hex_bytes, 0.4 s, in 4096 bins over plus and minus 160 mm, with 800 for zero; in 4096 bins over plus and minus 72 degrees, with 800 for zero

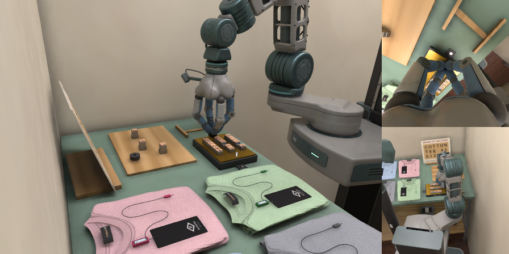R 71 300 743, 0 100 0, 97 0 25, 6, tips 0 -13 156, 13 0 156, 0 12 156, -12 0 156. Base. Camera 353, 1 37 93, 100 -2 0

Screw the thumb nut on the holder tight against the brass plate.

8008008008027FDCD9FFF8008887A974480076B80074677D8B8800778800800800
